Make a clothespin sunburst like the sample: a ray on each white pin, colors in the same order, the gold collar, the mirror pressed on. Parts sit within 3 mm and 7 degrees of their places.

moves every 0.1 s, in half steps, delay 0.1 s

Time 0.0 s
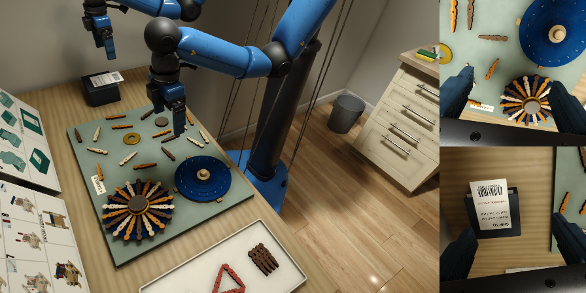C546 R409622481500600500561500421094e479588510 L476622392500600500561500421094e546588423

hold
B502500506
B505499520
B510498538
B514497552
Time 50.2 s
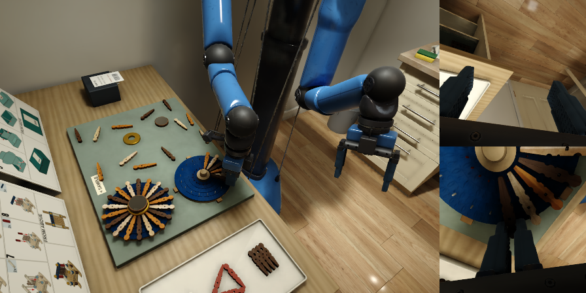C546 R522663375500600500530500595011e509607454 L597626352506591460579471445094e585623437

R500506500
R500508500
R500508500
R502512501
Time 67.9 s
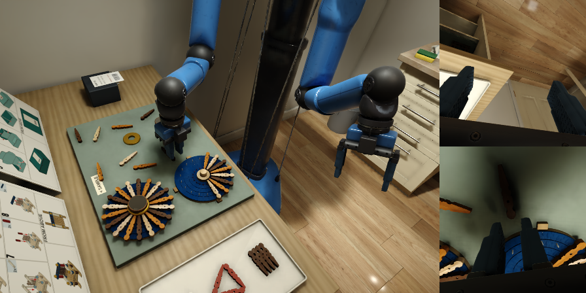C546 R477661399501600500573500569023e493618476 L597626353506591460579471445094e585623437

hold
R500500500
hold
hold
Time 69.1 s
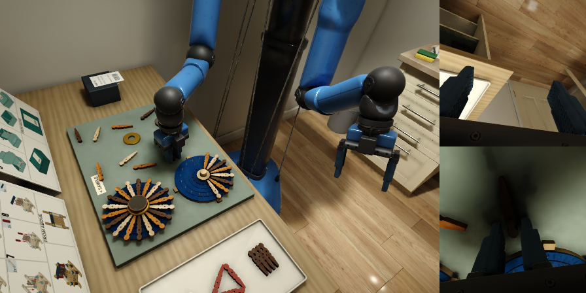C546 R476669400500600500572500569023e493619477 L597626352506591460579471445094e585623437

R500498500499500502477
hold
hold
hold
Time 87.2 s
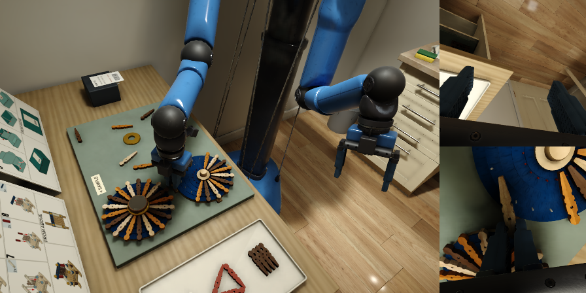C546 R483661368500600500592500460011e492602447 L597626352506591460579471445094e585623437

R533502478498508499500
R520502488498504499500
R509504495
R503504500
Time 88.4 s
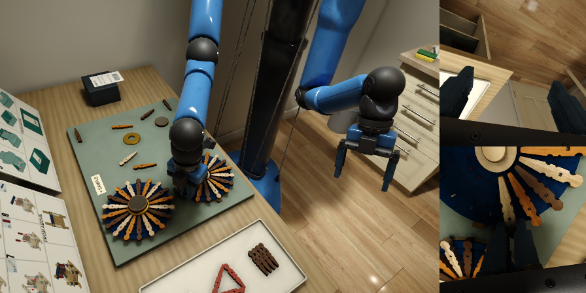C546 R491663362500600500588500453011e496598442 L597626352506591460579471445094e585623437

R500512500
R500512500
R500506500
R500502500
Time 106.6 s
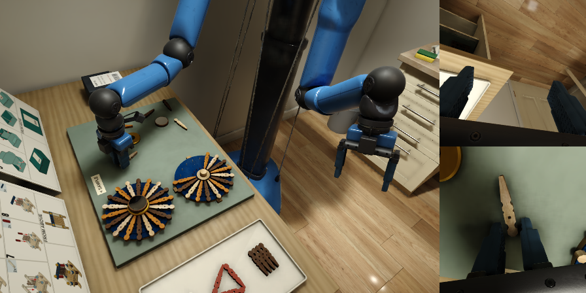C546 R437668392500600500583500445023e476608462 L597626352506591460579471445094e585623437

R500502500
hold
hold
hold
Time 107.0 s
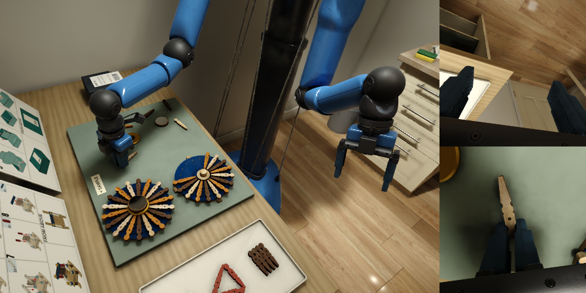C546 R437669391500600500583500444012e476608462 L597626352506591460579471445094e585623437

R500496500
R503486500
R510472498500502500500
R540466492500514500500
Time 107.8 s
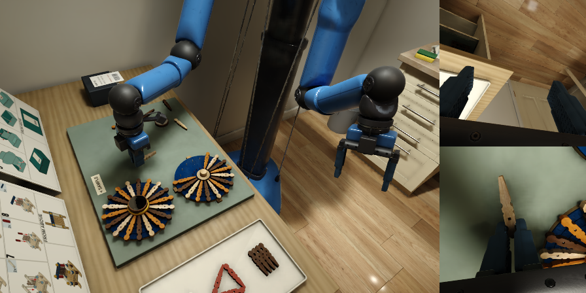C546 R454661387500600500565500424011e482610462 L597626352506591460579471445094e585623437

R598500475500562500500
R583502480498562499500
R565504484498560499500
R543504489498546499500
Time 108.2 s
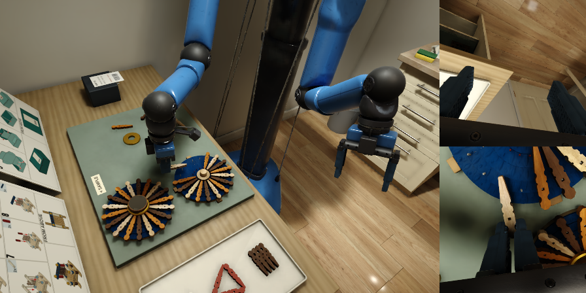C546 R475661382499600500524500403011e490611460 L597626352506591460579471445094e585623437

R525504495500530500500
R511504499
R503504500498504499500
hold
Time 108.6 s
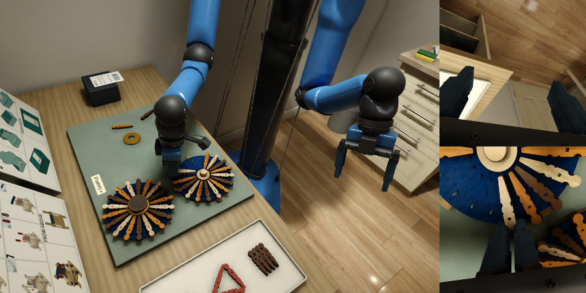C546 R480662381500600500505500400011e492611460 L597626352506591460579471445094e585623437

R500502500
hold
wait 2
R500502500
R497504500
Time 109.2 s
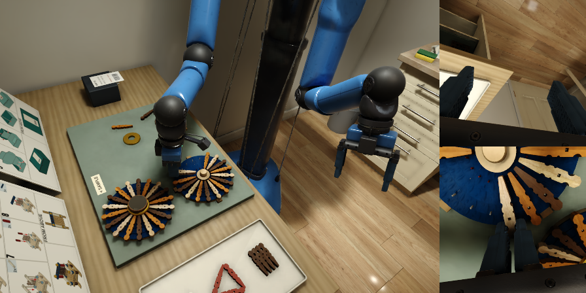C546 R480662381500600499504499400011e492611460 L597626352506591460579471445094e585623437

R497506500
R500510500
R502512501
R502512501
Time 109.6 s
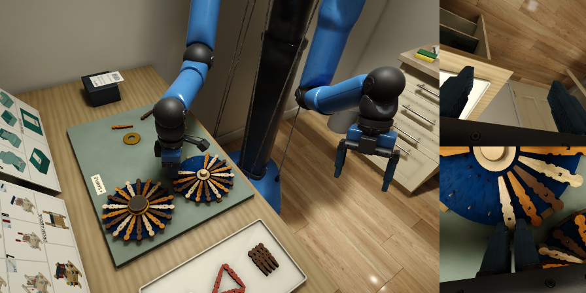C546 R479664381500600499504499400011e492611460 L597626352506591460579471445094e585623437

R500508500
hold
hold
R500500500500502500510
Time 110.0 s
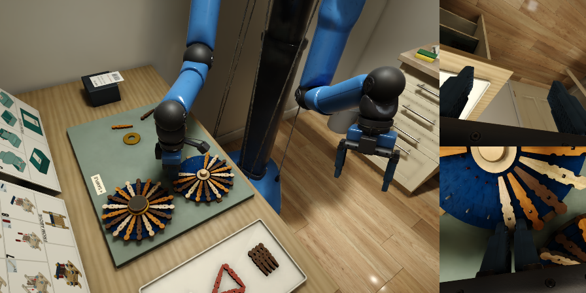C546 R479666381500600499504499400011e492611460 L597626352506591460579471445094e585623437

R500500500500500500505
hold
hold
R500496500
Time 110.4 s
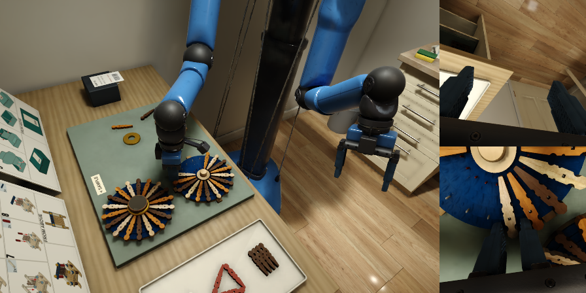C546 R479666381500600499504499400018e492611460 L597626352506591460579471445094e585623437

R500486500
R498474506
R482476534500498500500
R465486565503492500507
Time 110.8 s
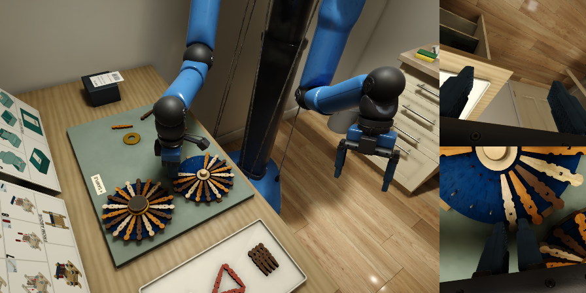C546 R479662382500600499505499400016e492611460 L597626352506591460579471445094e585623437

R451494584503482500500
R448498592500472500500
R448500595500464500500
R448500595502460501500
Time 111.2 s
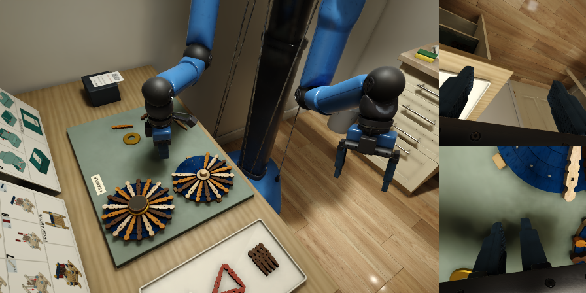C546 R468661401500600499521499402023e491617474 L596626352505591460579471445094e585623437

R447500593502458501500
R448502595500456500500
R448502595500456500500
R447502593502458501500
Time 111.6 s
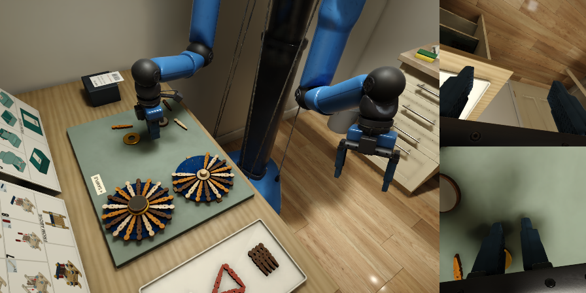C546 R457661422500600499551499414023e492621489 L597626352505591460579471445094e585623437

R448504592502458501500
R452508587502458501500
R460510571502462501500
R468514554502466501500
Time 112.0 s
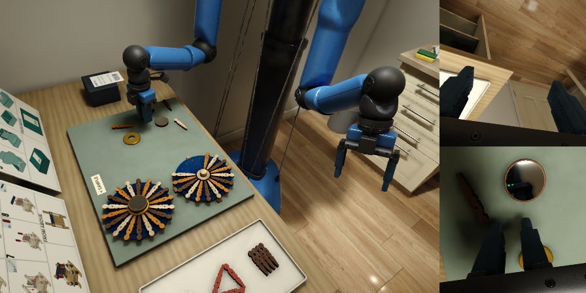C546 R446662441500600499575499434023e495623500 L597626353505591460579471445094e585623437

R478514536502476501500
R488512518502486501500
R496508507
hold
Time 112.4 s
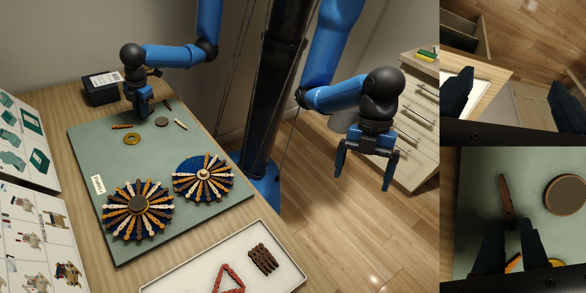C546 R442665448500600500585500447023e497623503 L597626352506591460579471445094e585623437

R500500500
hold
R500502500
R500510500
R500516500500498500500
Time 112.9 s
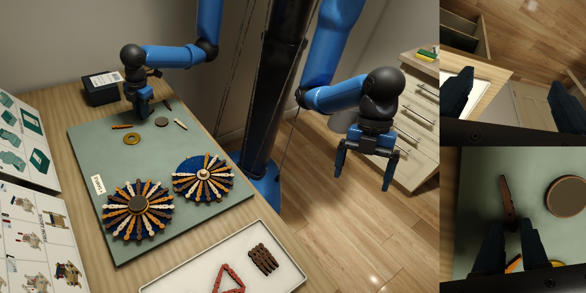C546 R442665448500600500585500447023e497623503 L597626352506591460579471445094e585623437

R500516500
R500512500500500500477
hold
hold
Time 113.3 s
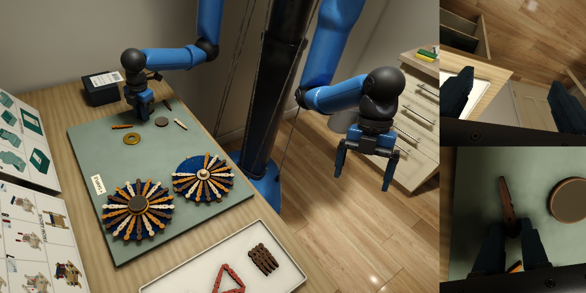C546 R442669448500600500585500448023e498623504 L597626352506591460579471445094e585623437

hold
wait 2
R500498500
R500488500
R504476495500502500500
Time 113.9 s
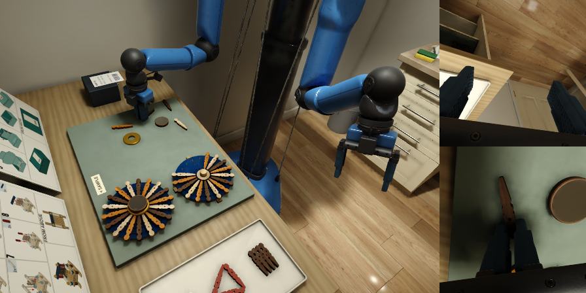C546 R442669448500600500585500448011e498623504 L597626352506591460579471445094e585623437

R518470471500508500500
R533468447500516500500
R546476432500528500500
R553484419500540500500
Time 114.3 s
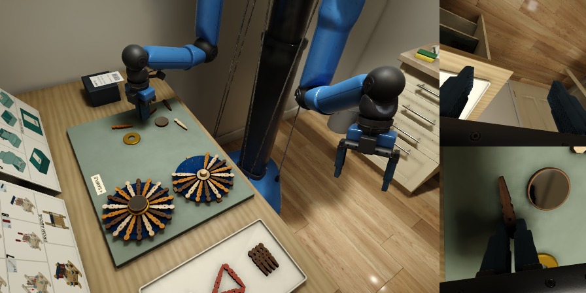C546 R446663442500600500582500442011e496623501 L597626353506591460579471445094e585623437

R556492416500548497500
R554498415498554499500
R553500417498556499500
R553500417498556499500
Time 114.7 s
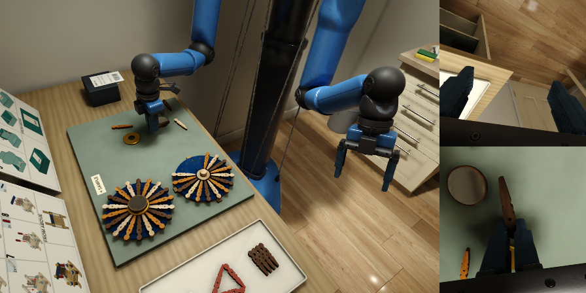C546 R458660424499600501557501418011e493622492 L597626352506591460579471445094e585623437

R554500415498558499500
R556500416498558499500
R553500419498556499500
R548500426500556500500
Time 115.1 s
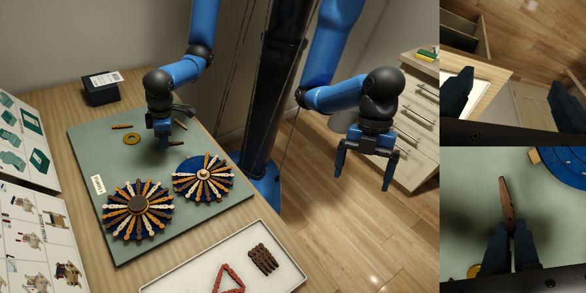C546 R470661405500600501516501401011e492619480 L597626352506591460579471445094e585623437

R540502439499550502500
R531504453497542500500
R520502470498530499500
R511502483498518499500
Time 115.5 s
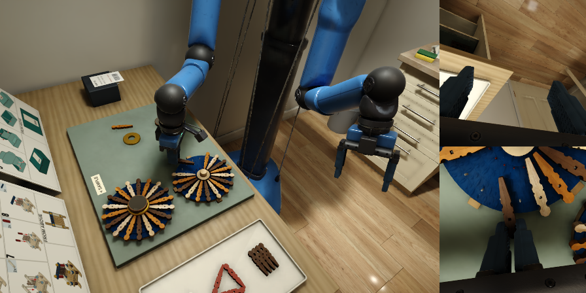C546 R479661391500600500478500402011e493615469 L597626352506591460579471445094e585623437

R505504491498510499500
R501504498
R500504500
hold
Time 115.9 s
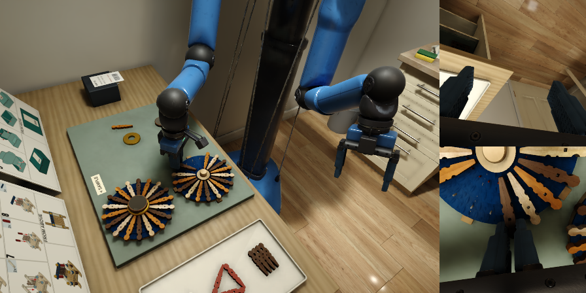C546 R481662388500600500470500405011e493614467 L597626352506591460579471445094e585623437

hold
hold
R499502502
R499504502
R500508500
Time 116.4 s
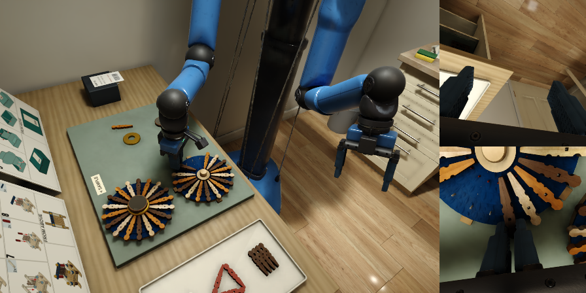C546 R480663388500600500470500405011e493614467 L597626352506591460579471445094e585623437

R500510500
R500512500
R502512501
R502508501
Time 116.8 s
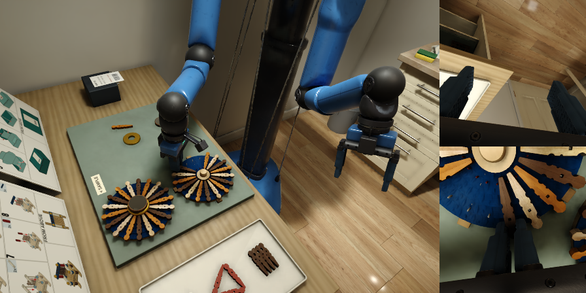C546 R480665388500600500470500405011e493614467 L597626352506591460579471445094e585623437

R500502500
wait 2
R500500500500500500510
R500500500500500500505
hold
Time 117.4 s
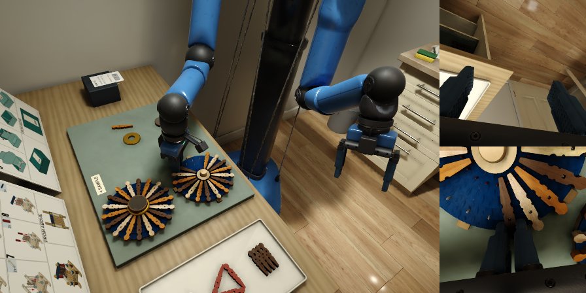C546 R481666388500600500470500405011e493615467 L597626352506591460579471445094e585623437

hold
R500492500
R500478500
R484474513500498500500
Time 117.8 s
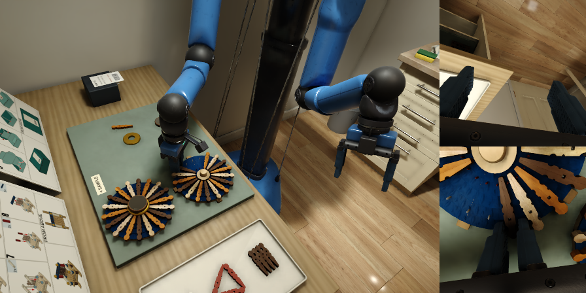C546 R480665388500600500470500405016e493615467 L597626352506591460579471445094e585623437

R455482533502496501500
R431490549500494500507
R421496559500488500500
R415500562500482500500
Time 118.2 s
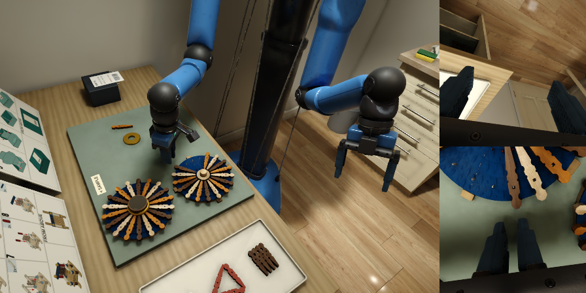C546 R472661395500600500472500404016e491616471 L597626352505591460579471445094e585623437

R415500562502480501500
R415500562502480501500
R415500562500478500500
R415500562500478500500
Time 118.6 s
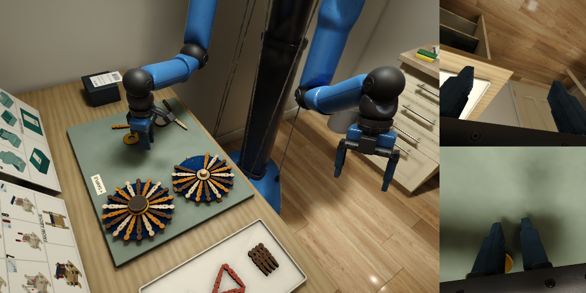C546 R453661409500600500487500401023e487618479 L597626352505591460579471445094e585623437

R415500562502478501500
R416502561502478501500
R419504558502478501500
R428508550500478503500
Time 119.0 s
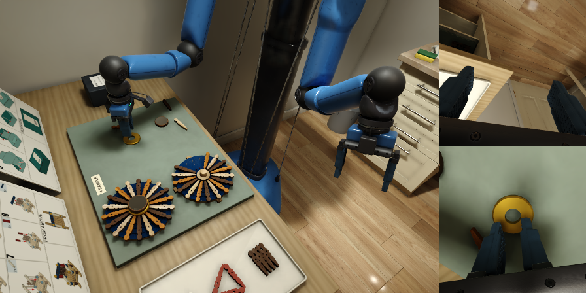C546 R434661423501600500504500400023e482619484 L597626352505591460579471445094e585623437

R443512541499480502500
R460512529500484500500
R478512518502490501500
R491510508
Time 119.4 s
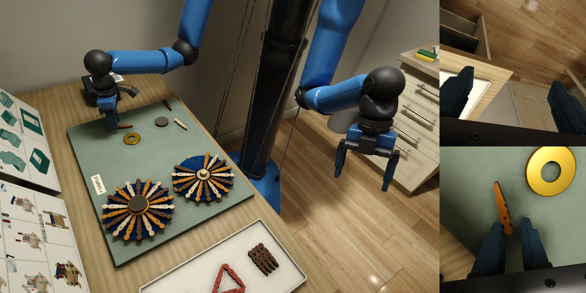C546 R421664432501600499519499402023e479618486 L597626352505591460579471445094e585623437

R497504503
R500500500
hold
hold
R500510500
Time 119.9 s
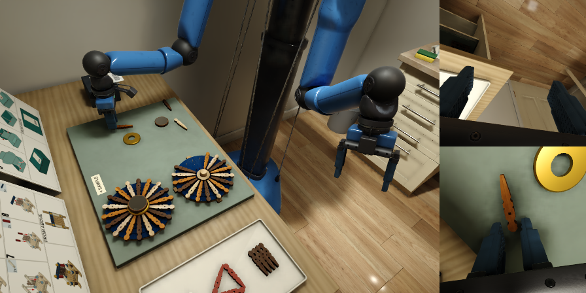C546 R420665433500600500520500402023e478618486 L597626352506591460579471445094e585623437

R500518500
R502516501
R500510500
R500506500
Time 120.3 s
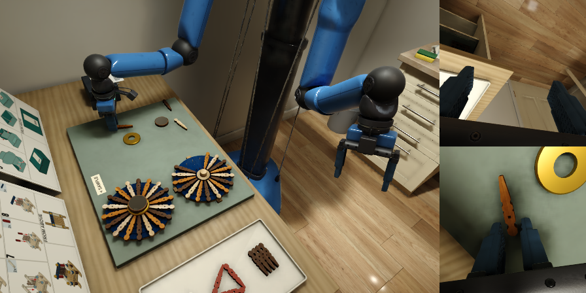C546 R420668433500600500520500402023e479619486 L597626352506591460579471445094e585623437

hold
hold
R500500500500500500477
hold
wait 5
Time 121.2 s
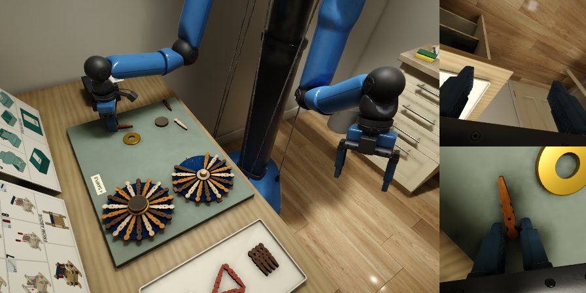C546 R420669433500600500520500402023e479619486 L597626352506591460579471445094e585623437

hold
hold
hold
R500492500
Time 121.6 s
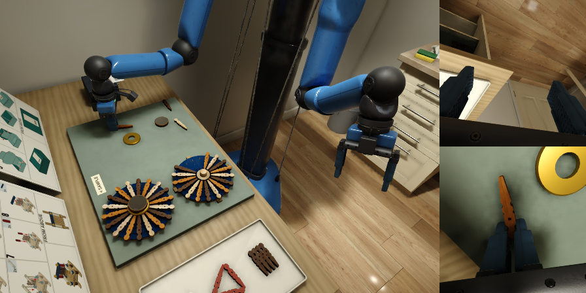C546 R420669433500600500520500402011e479619486 L597626352506591460579471445094e585623437

R503480500
R519470490500502500500
R546468473500508500500
R569472461500514500500
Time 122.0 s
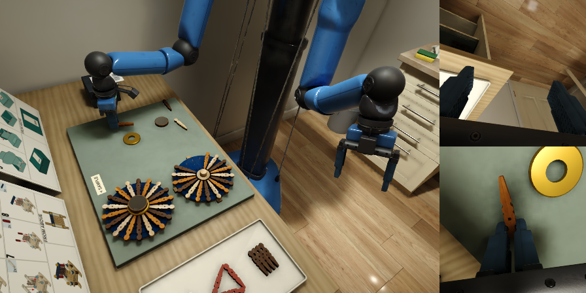C546 R423664431500600500519500402011e479619486 L596626352506591460579471445094e585623437

R583480452500522500500
R589490449500530497500
R589496449500534497500
R589500449498536499500
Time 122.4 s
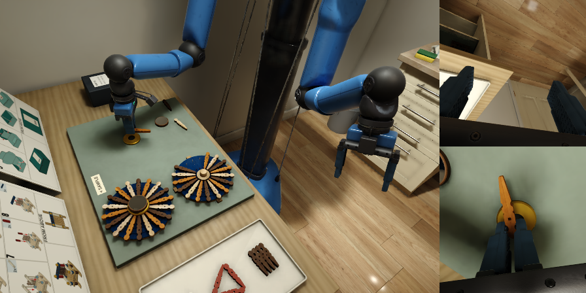C546 R441660420500600500500500400011e485619485 L597626352506591460579471445094e585623437

R589500449500536500500
R590500447500536500500
R590500447498536499500
R589500449498538499500
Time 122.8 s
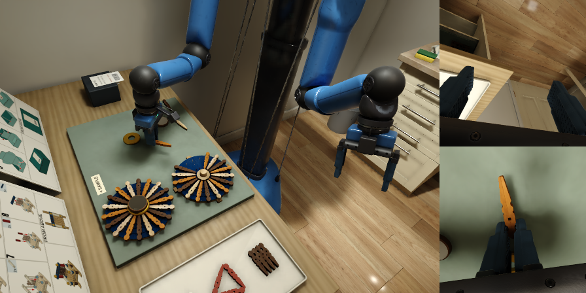C546 R461660409499600501472500404011e489619481 L597626352506591460579471445094e585623437

R585502450498538499500
R574502457498534499500
R559502466498530499500
R544502474498524499500
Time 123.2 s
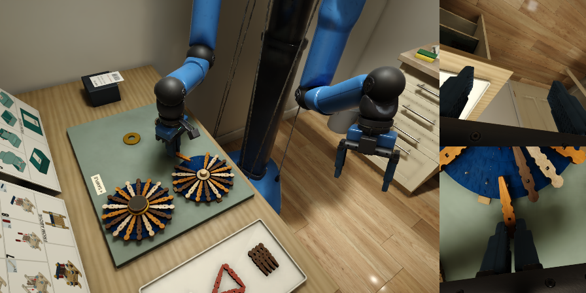C546 R479661399500600500448500415011e493618476 L597626352506591460579471445094e585623437

R527502483500516500500
R515504491500508500500
R505504497
R500504500
